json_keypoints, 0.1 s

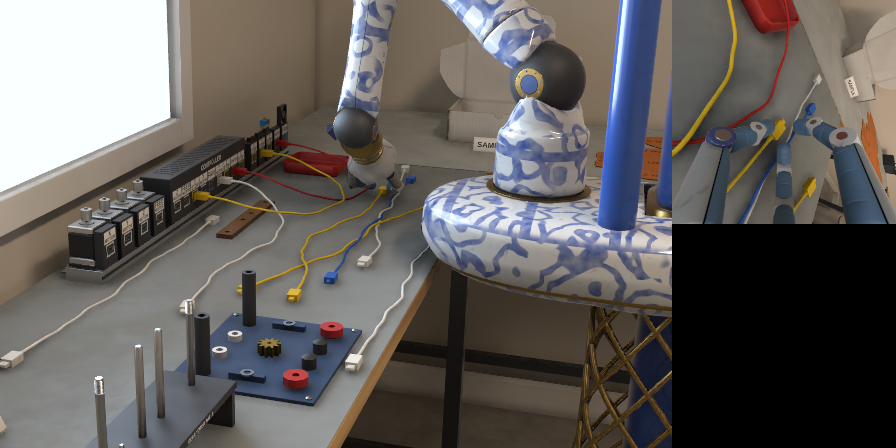R 373 -271 32, 0 -82 -57, -87 -29 41, 26, tips 0 -21 147, 18 10 147, -18 11 147. Base. Camera -40 1513 527, 26 -92 -31, -96 -28 2
{"arm": {"points": [372.8, -172.9, 100.1, 392.7, -264.9, 22.2, 353.2, -278.0, 40.9], "thumb": [0.0, -20.7, 146.6], "index": [17.9, 10.2, 146.6], "middle": [-18.1, 10.6, 146.6]}, "base": [0.0, 0.0, 0.000]}

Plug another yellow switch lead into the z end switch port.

{"arm": {"points": [372.4, -179.2, 89.8, 392.6, -271.2, 12.0, 353.0, -284.3, 30.7], "thumb": [0.0, -20.3, 146.6], "index": [17.8, 10.3, 146.5], "middle": [-18.2, 10.6, 146.5]}, "base": [-0.1, 0.0, 0.000]}
